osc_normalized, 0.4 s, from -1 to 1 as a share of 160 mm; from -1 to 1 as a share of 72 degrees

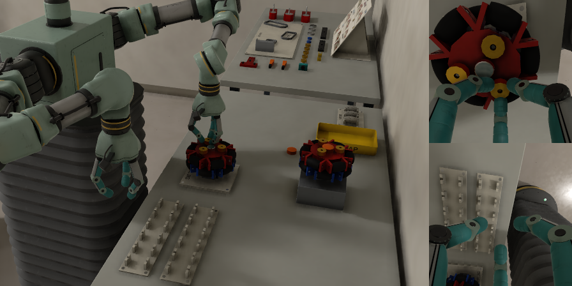R 343 -298 1020, 0 0 -100, -95 30 0, 39, tips 0 -27 147, 24 13 147, -24 14 146. L 400 125 935, 0 0 -100, -90 -44 0, 19, tips 0 18 145, 16 -8 145, -14 -8 145. Base. Camera 804 -1087 1651, -26 83 -50, 95 32 2

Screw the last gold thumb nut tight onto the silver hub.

[0.000, 0.000, 0.000, 0.000, 0.000, 0.000, 0.46, 0.000, 0.000, 0.000, 0.000, 0.000, 0.000, 0.000, 0.000, 0.000, 0.002, 0.000, 0.002, -0.002, -0.001, -0.697, 0.95, 0.000, 0.009, 0.001, 0.018, -0.013, 0.011, -0.018, -0.012, 0.013, 0.000, 0.000, 0.000]
